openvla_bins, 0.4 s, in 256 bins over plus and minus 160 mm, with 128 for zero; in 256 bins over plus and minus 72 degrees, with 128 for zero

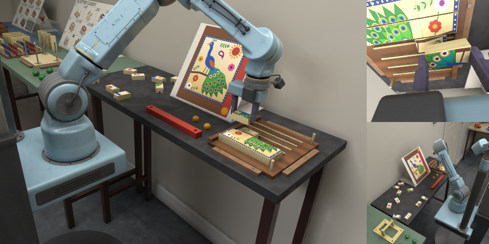R 192 -15 860, -4 89 45, -72 -33 61, 55. Base. Camera 443, 4 -89 -45

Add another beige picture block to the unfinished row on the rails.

172 158 95 128 132 131 159 128 128 128
